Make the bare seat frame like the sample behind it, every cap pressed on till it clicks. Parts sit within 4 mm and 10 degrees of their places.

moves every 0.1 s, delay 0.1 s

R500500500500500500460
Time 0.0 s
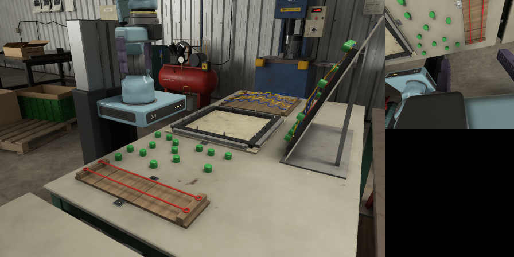C521 R474529422500600500446500416072e445456494

R500506499500500500460
R501515496500500500460
R502527493500500500460
R503537490500500500466
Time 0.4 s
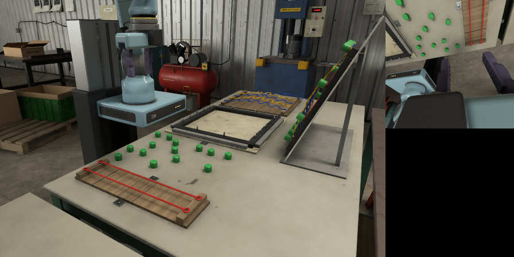C521 R474534420500600500446500416043e445457493

R503544488
R503547488
R504546489499499500500
R504545489
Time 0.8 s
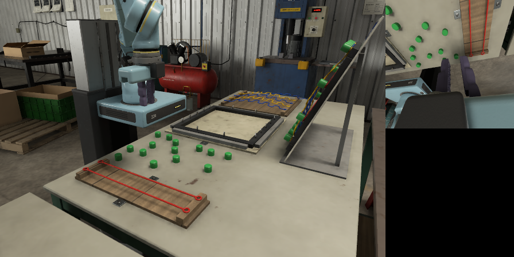C521 R475553415500600500446500416016e446464483

R503546488
R503546488
R503542490
R502537493
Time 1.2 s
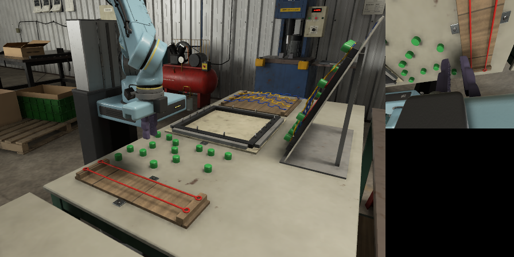C521 R476575410499600500447499415016e450477471

R501528495
R501519498
R500510499
R500504500
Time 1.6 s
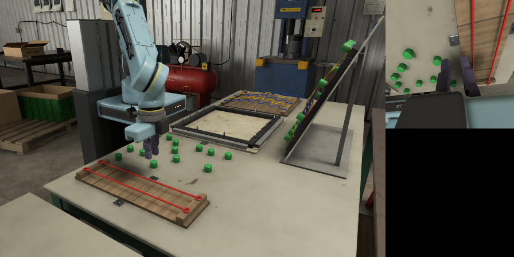C521 R477584409499600499447499415016e451482467

Re495501499
hold
hold
R500500499
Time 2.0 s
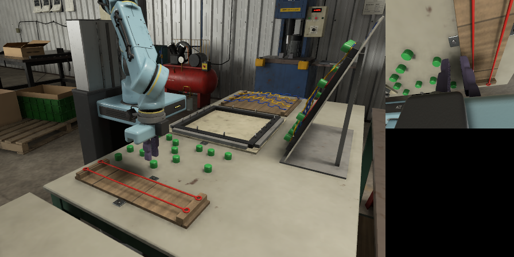C521 R477584408499600499446499416016e449483467

R497501494
R493503489
R490505484
R490508482
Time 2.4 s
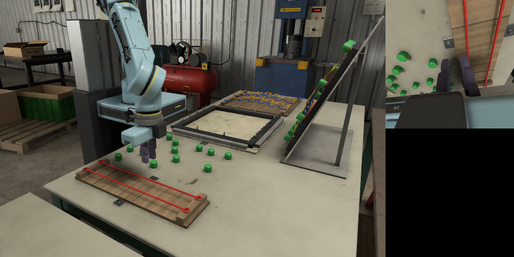C521 R475585405499600499447499415016e449485465

R492513485
R495518491
R497517496
R498514498
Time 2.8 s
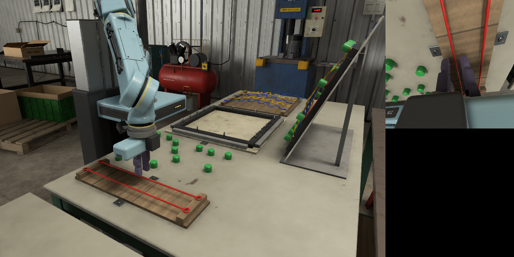C521 R471591400499600499447499415016e447491461

R499510499
R500507500
R500503500
R500501500
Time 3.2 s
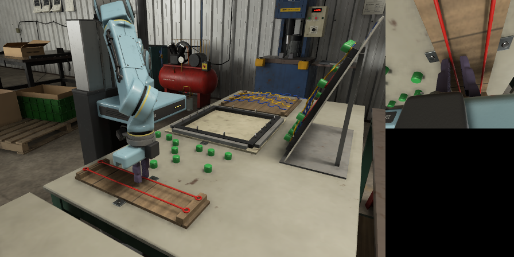C521 R471595400499600499447499415016e447494460

hold
hold
R500500500500500500483
hold
hold
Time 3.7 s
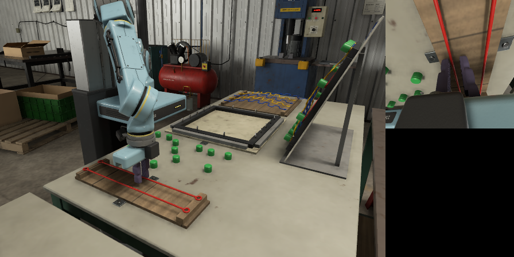C521 R471595399499600499447499415013e447495460

hold
R501498500
R501490501
R502481504500501500500
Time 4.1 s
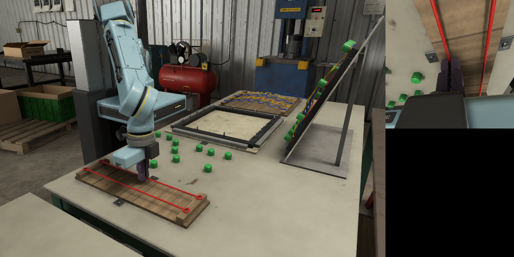C521 R471595399499600499447499416002e448494460

R508477517500507499500
R515479532500514499500
R519487542500517500500
R521495545501517501500
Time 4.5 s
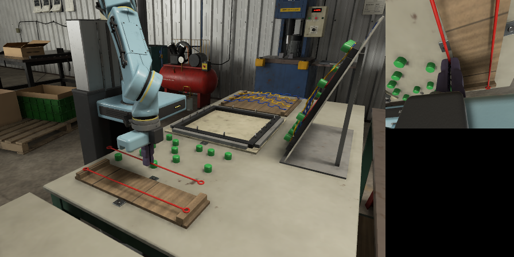C521 R476586409500600499435499424002e452481468

R521500545501517501500
R521500546501517500500
R521500546500516500500
R521500546500517500500
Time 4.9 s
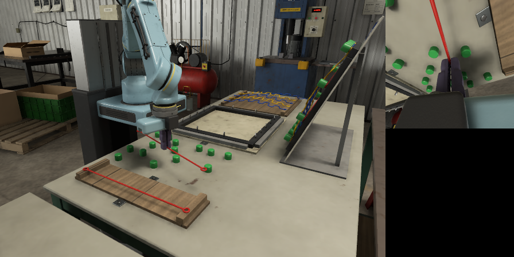C521 R485585426500600499419499441002e459474475

R522500546501517500500
R521499546501517500500
R521500546500517500500
R521500546500517500500
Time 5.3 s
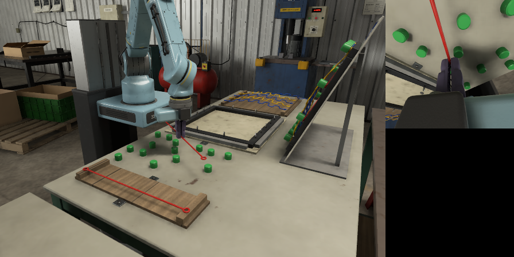C521 R495585446500600499407500464002e469467485

R521500545501516500500
R521500545501516500500
R521500546500517500500
R521500547500517500500
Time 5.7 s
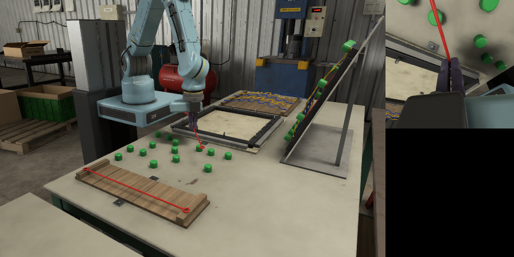C521 R505585466500600500401500489002e480463497

R521499546500517500500
R521500546500517500500
R521500546500517500500
R521500545501516500500
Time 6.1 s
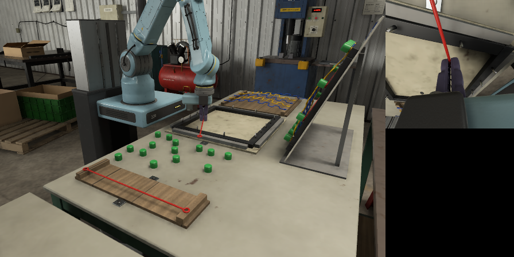C521 R515585486500600499401500515002e491461511

R521500545501516500500e515498531
R521500545500517500500e514499533
R518501540500517500500
R515503533500516500500
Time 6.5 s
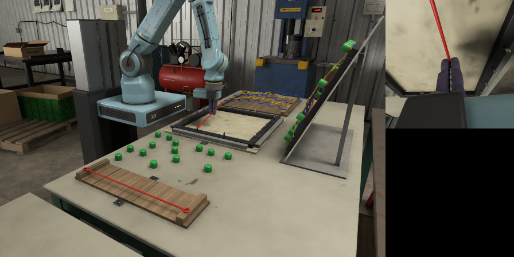C521 R524585505500600499408500540002e498460526

R510506522500510500500
R506507513
R502505505
hold
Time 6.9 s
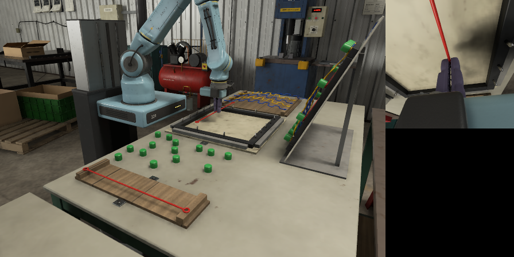C521 R530588516500600499416500554002e503462534

hold
hold
R500503498
R500506496
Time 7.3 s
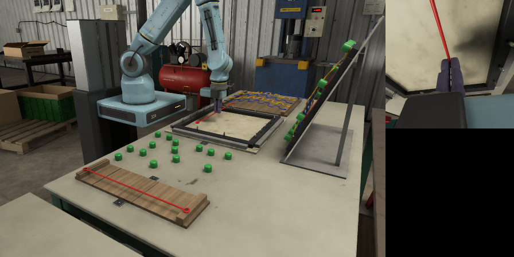C521 R530588516500600499416500554002e504462534

R500509496
R500511498
R500512500
R500511499500500499500
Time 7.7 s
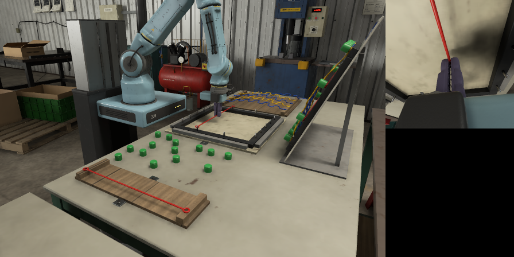C521 R530592515500600499416500554002e506464532

R499506499
R499502499
hold
hold
R500500499500500500511
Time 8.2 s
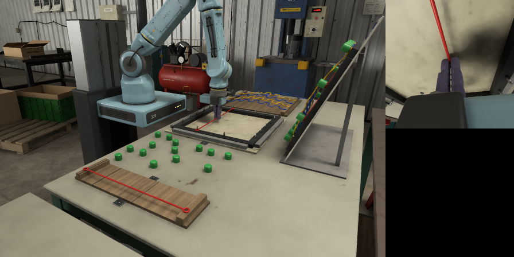C521 R530595515501600499416501554002e508466530

hold
hold
hold
R500495499
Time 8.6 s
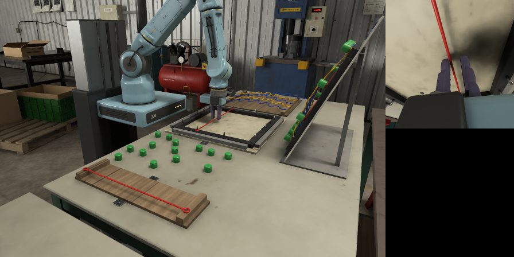C521 R530595515501600499416501554017e508466529

R501486498
R497479490500496500500
R490476475500489500500
R483481462500485501500
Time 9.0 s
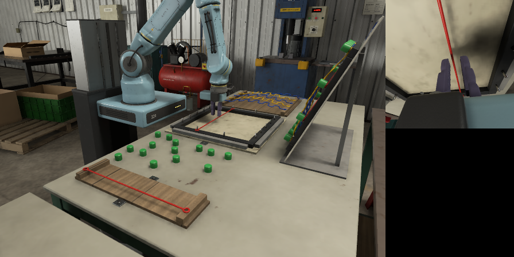C521 R529589513501600499414501552017e504463531

R480491456500483501500
R479498454500483500500
R478500454500483500500
R478500455500483500500
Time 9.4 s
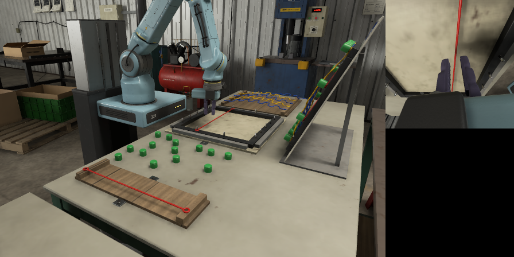C521 R520584495500600500404500529017e494460518

R478501454500483500500
R479501454500483500500
R479500455500483500500
R479500455499483500500
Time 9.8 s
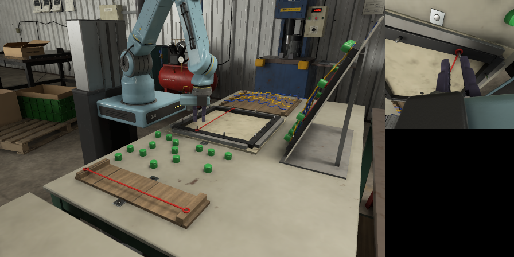C521 R510584476500600500400500503017e485461504

R478500454499483500500
R478500453500483500500
R478500453500483500500
R479500454500483500500
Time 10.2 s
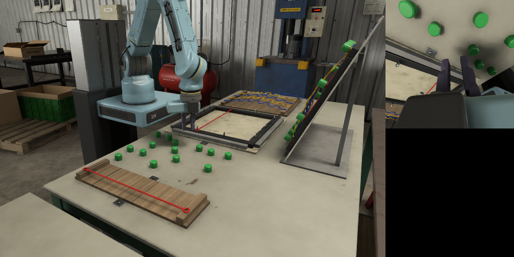C521 R500584456500600500403500477017e475465491

R479500455500484500500
R478500455499484500500
R478500454499483500500e474516475
R479500454500483500500
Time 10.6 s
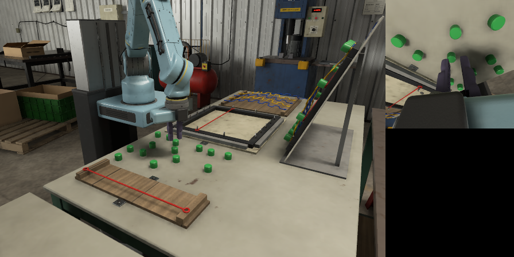C521 R490584436500600500412500453017e464470480

R478501454500483500500
R478501455500483499500
R479500455500483499500
R480500457499483500500
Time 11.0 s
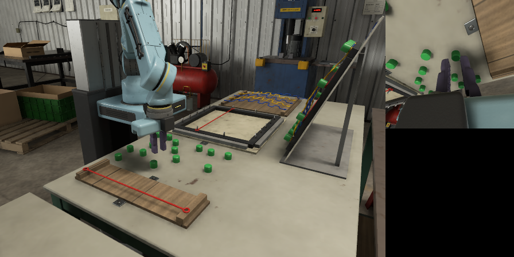C521 R479585416500600500427500431017e453479470

R483500463499483500500
R486500471499487500500
R491500480
R495500489
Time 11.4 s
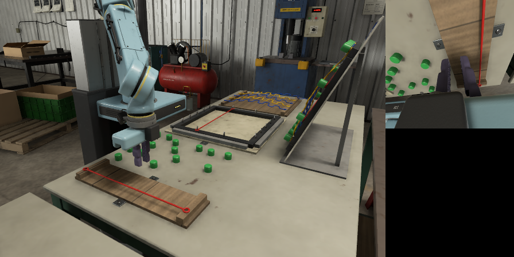C521 R471584400500600500446500416017e447488463

R497500495500500500500
hold
hold
hold
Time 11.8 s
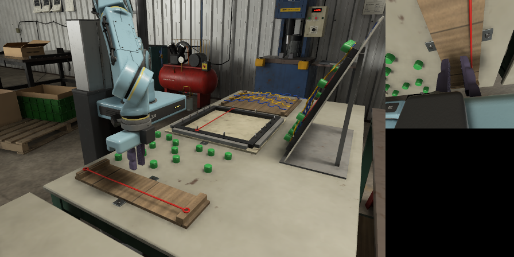C521 R470584397500600500446500416017e446490462

R498501495
R494503489
R490506485
R490509484
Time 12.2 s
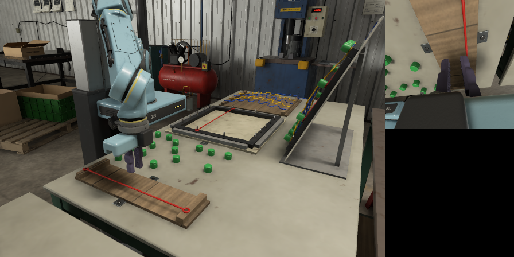C521 R467586393500600500446500416017e445494460

R492514487
R495517492
R498516496
R500514499
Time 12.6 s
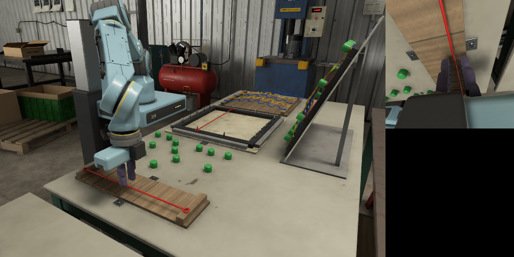C521 R465592389500600500446500416017e445500457

R500510499
R499506499
R499503499
hold
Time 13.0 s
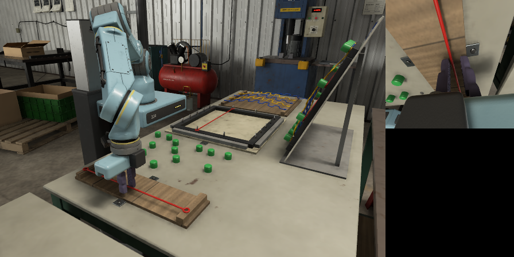C521 R464595389500600500446500416017e445502456

hold
R500500500500500500483
hold
hold
hold
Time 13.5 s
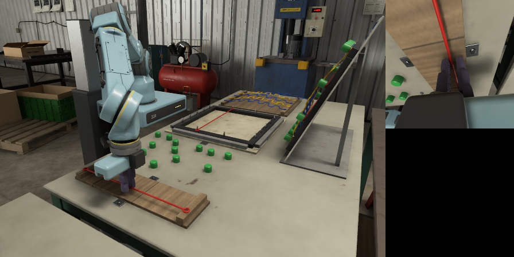C521 R464595389500600500446500416005e445502456

hold
hold
R501498500
R501490501
R503481504500501500500
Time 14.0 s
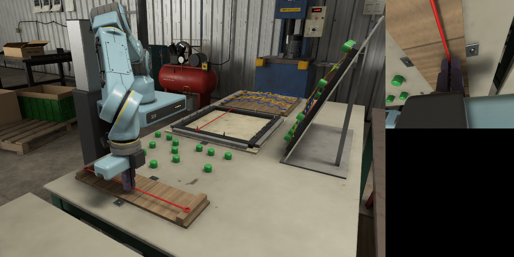C521 R465595389500600500446500416002e445501456

R511478515500507500500
R522479528500513500500
R528487537500515500500
R530495541500516500500
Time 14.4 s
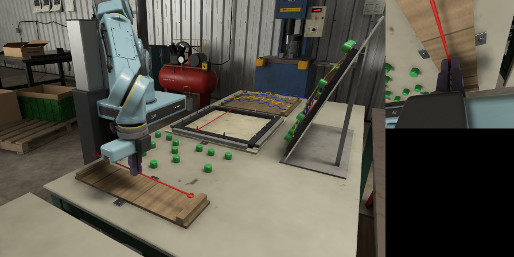C521 R470587395500600499438500422002e448492461

R530499541501516500500e519478517
R530499540501515501500e520481517
R530500540501515500500
R531500541500515500500
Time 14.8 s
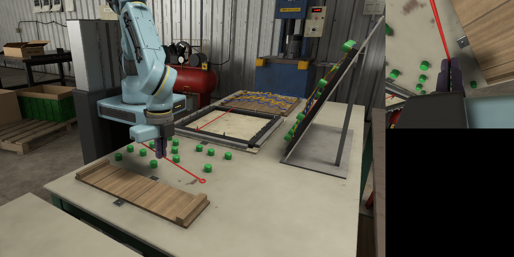C521 R483585412500600500421500439002e457482469

R530500541500516500500
R530500541500516500500
R530500541501516500500
R531499541501515500500
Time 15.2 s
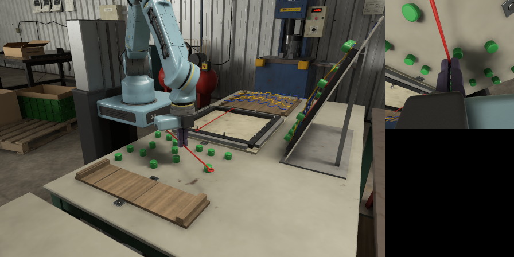C521 R497586430500600499409500459002e468475477

R530500540500515500500
R530500541500516500500
R530500541500516500500
R530500541500516500500
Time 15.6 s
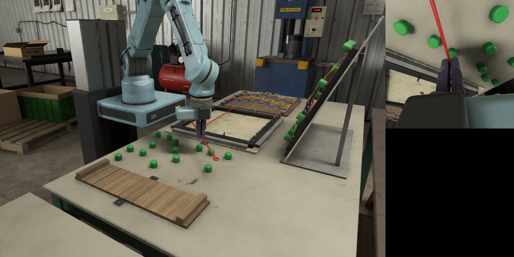C521 R511586447500600499402500483002e480471487

R530500541501515500500
R530499541501515500500
R530499540500515500500
R530500540500515500500
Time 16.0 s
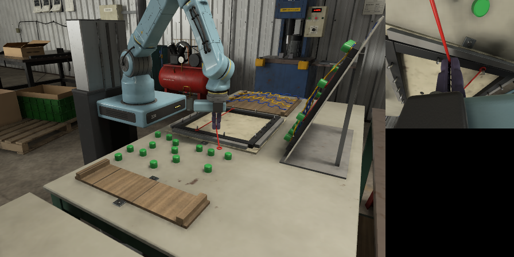C521 R525585465500600500400500507002e492468499

R530501540500515500500e521500528
R530500540500515500500e520501529
R530500541500515500500e520502531
R530500540500516500500
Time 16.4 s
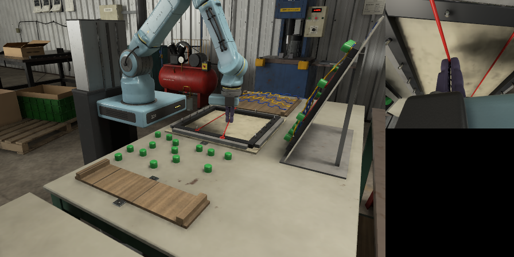C521 R539586482500600499405500530002e502468512

R526502535500516500500
R521503529501514500500
R515506520501509500500
R508507511
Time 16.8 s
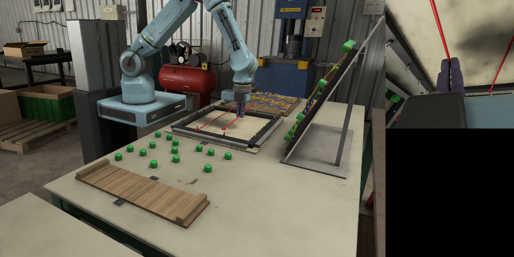C521 R551586497500600500414500551002e510470525

R503505505
hold
hold
hold
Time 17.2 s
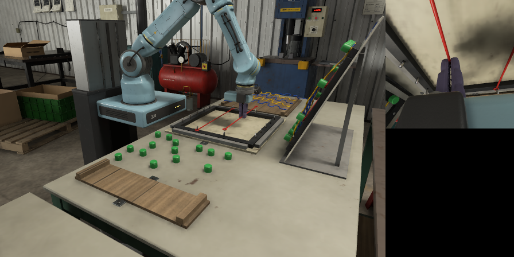C521 R553588500500600500416500554002e512472526

R500503499
R499506499
R499510500
R500512500
R500511500
